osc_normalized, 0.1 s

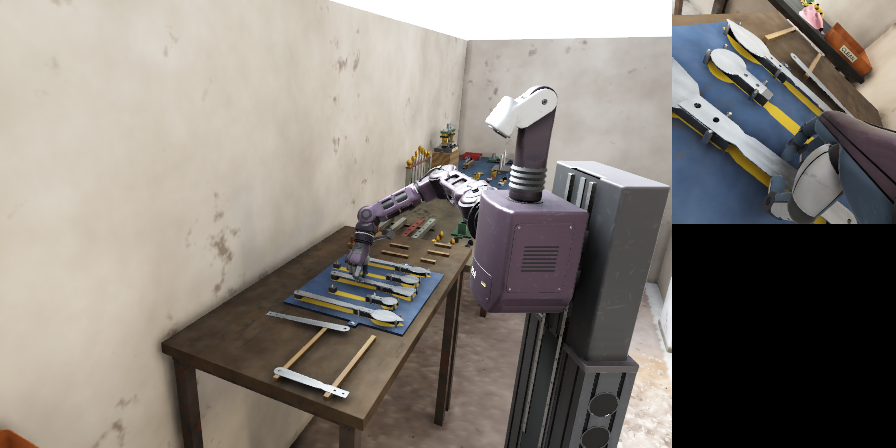R 330 -421 844, -5 0 -100, 48 88 -2, 10, tips 14 23 91, 15 53 91, 6 38 53, -8 36 47, -18 35 43. Base. Camera 452 850 1462, -3 -95 -32, -100 3 1

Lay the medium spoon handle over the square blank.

[0.000, 0.000, 0.000, 0.000, 0.000, 0.000, 1.00, 0.000, 0.000, 0.000, 0.000, 0.000, 0.000, 0.000, 0.000, 0.000, 0.000, 0.000, 0.000, 0.000, 0.000, 0.000, 0.000, 0.000, 0.000]
